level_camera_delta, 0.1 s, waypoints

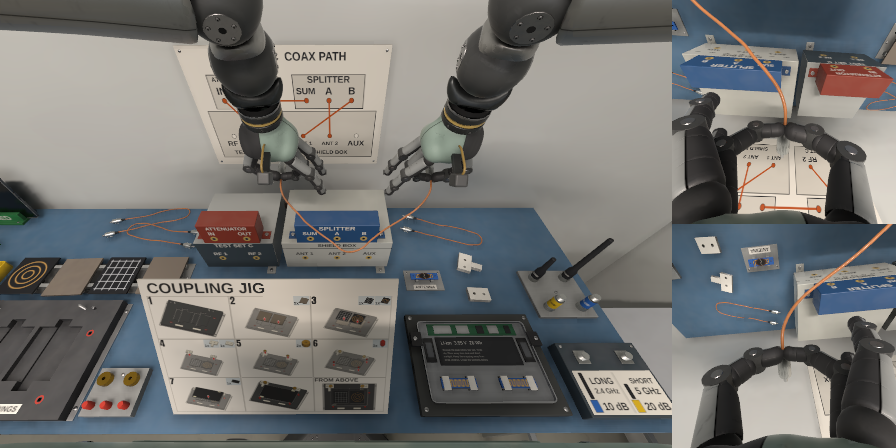R 179 335 405, 0 97 26, -100 -1 2, 0, tips 0 -10 129, 23 78 145, 0 7 131, -23 78 145. L -106 337 410, 0 97 25, -100 0 2, 0, tips 0 9 129, 23 -78 145, 0 -7 131, -23 -78 145. Base. Head 0 49. Camera 649, 0 75 66, 100 0 0

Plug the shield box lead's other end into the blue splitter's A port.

R499500500501500500500t500511493i500500500m500483488r500500500 L499500500499499500500t500490493i500500500m500517488r500500500 B500497499 E498500
